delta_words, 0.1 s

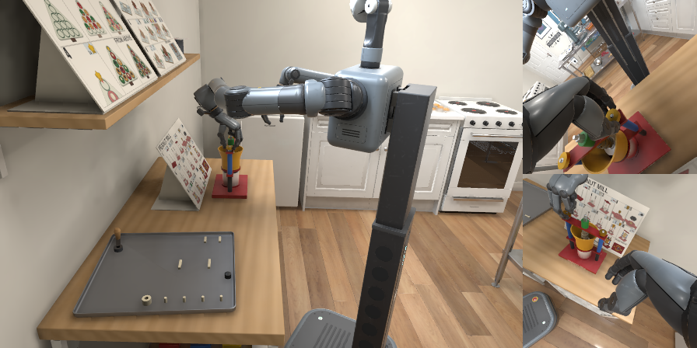R 78 467 1709, 21 94 -27, -98 21 -4, 40, tips 17 18 124, 26 75 125, 6 75 124, -15 75 121. L -111 510 1461, 1 100 0, -99 1 11, 20, tips 16 -25 123, 25 -63 125, 6 -60 124, -14 -43 56. Base. Camera 739, 1 40 92, 100 -3 0

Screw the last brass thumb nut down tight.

R near 1 close 1t500500500i500500500m500500500r500500500 L left 1 near 1 ccw 2 close 15t502487497i499507498m500507497r500500500 B500500500
